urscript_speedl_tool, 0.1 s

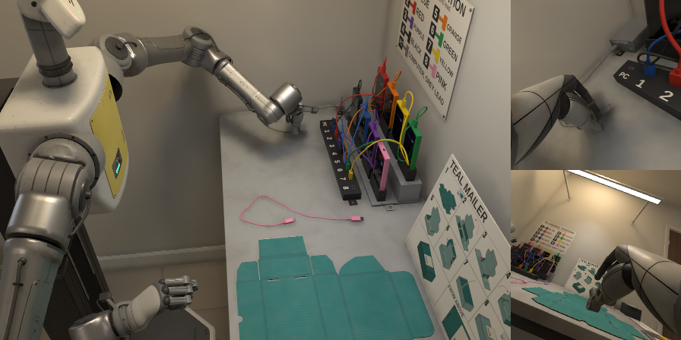R -178 926 663, 82 44 38, 47 -88 2, 9, tips 17 33 122, 18 68 124, 7 47 81, -11 44 71. L 101 1009 1378, 2 100 0, -18 0 -98, 0, tips 19 -44 123, 20 -57 124, 7 -48 68, -11 -46 60. Base. Camera 1025, -3 65 76, 100 4 0

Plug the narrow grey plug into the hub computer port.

speedl(in_tool([0.000, 0.000, 0.000, 0.00, 0.00, 0.00]), a=5) # right
rq_move(233) # right
set_thumb([0.000, 0.000, 0.000]) # right
set_index([0.000, 0.000, 0.000]) # right
set_middle([0.000, 0.000, 0.000]) # right
set_ring([0.000, 0.000, 0.000]) # right
speedl(in_tool([-0.004, 0.007, 0.032, 0.00, 0.00, 0.00]), a=5) # left
rq_move(255) # left
set_thumb([-0.005, 0.027, 0.027]) # left
set_index([-0.005, -0.021, 0.027]) # left
set_middle([0.000, 0.000, 0.000]) # left
set_ring([0.000, 0.000, 0.000]) # left
set_base([0.000, 0.000, 0.00])
